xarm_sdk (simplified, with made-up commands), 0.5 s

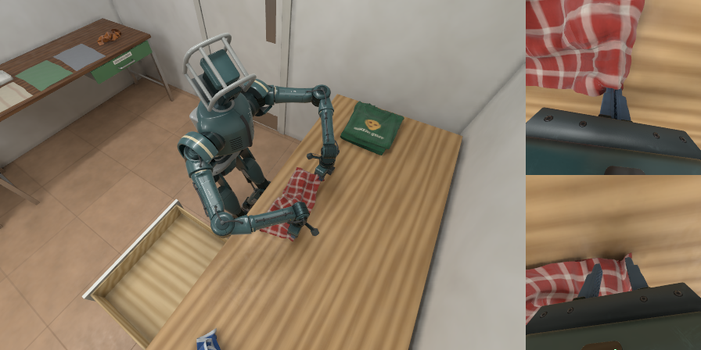R 515 -176 842, 0 0 -100, 8 -100 0, 42. L 492 138 872, 1 -1 -100, 14 99 -1, 2. Base. Camera 646 -590 1902, -34 46 -82, 84 55 -4
right.set_servo_cartesian([514.9, -176.4, 842.3, -180.0, 0.3, 4.3])
right.set_gripper_position(324)
left.set_servo_cartesian([492.5, 138.3, 871.8, -179.6, 0.4, 171.8])
left.set_gripper_position(13)
base.move(0.0, 0.0, 0.0)

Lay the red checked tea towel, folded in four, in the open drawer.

right.set_servo_cartesian([521.8, -185.4, 825.5, -179.7, -0.2, 3.8])
right.set_gripper_position(224)
left.set_gripper_position(3)
base.move(-0.1, 0.2, 0.0)
